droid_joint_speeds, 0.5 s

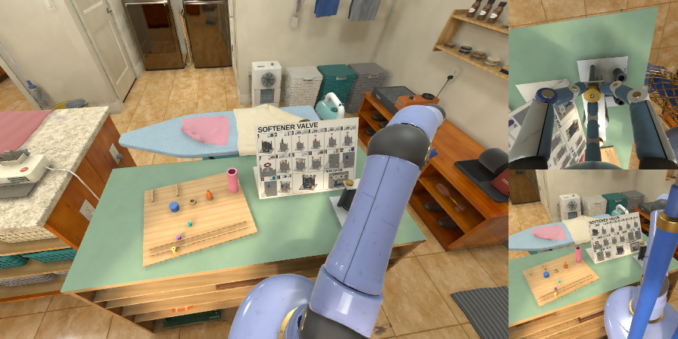R joints 32 47 -23 66 17 70 162, 476 -408 162, 0 -2 -100, -80 59 -1, 26, tips 0 -21 147, 18 10 146, -18 10 146. Torso joints 574. Base. Camera 20 140 750, 69 -9 -72, -13 -99 0

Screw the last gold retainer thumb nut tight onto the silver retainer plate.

[0.03, -0.01, 0.05, 0.00, -0.04, -0.01, -0.23, 0.76, 0.000, -0.004, -0.001, 0.003, 0.002, 0.000, -0.004, 0.003, 0.000, 0.000, 0.000, 0.000, 0.000]
